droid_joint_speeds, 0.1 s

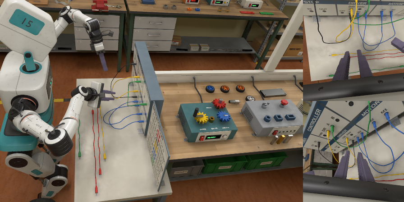R joints 119 53 -104 135 -118 48 -47, 468 -52 219, 64 52 -57, -21 -59 -78, 22. L joints 130 41 -96 104 -64 87 -110, 440 130 278, 24 -17 -96, 7 -98 19, 22. Torso joints 318. Base. Camera 353 -1101 1204, 23 69 -68, 97 -19 13

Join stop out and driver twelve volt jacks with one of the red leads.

[0.28, -0.02, 0.01, 0.03, 0.47, 0.67, 0.15, 0.83, 0.22, -0.17, -0.25, 0.11, -0.06, 0.05, 0.75, 0.83, -0.001, 0.000, 0.000, 0.00]
